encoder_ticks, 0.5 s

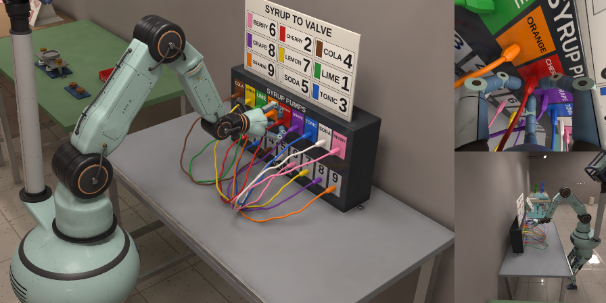R joints -1 30 121 3 -49 57, 648 -2 204, 96 -3 -29, 13 -85 51, 31, tips 0 -25 132, 20 12 133, -19 12 132. Torso joints 305. Base. Camera -477 -1204 1101, 52 68 -52, 79 -61 0
2040,2387,3421,2081,1487,2692,31,0,-25,132,20,12,133,-19,12,132,305,0,0,2048

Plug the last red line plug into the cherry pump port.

2048,2417,3429,2056,1395,2725,29,0,-23,133,20,11,133,-20,10,133,305,0,0,2048
